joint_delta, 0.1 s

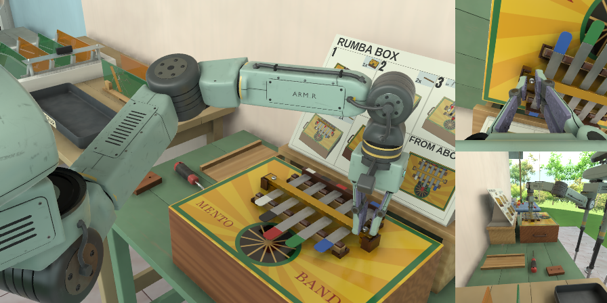R joints -28 110 87 91 -110 -92 -81, 728 -178 207, 0 0 -100, -30 95 0, 14. Torso joints 606. Base. Camera 105 -510 737, 57 66 -50, 75 -66 0

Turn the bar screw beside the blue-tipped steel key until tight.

R500499501499500502207500 T501 B500500500
